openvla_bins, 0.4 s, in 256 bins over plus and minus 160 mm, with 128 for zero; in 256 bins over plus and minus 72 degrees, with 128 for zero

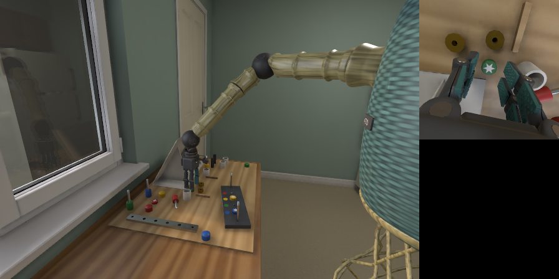R -90 221 1047, 0 96 28, -36 26 -90, 44. Base. Camera 563, 1 -96 -28

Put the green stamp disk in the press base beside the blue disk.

127 133 130 128 128 128 101 128 128 128
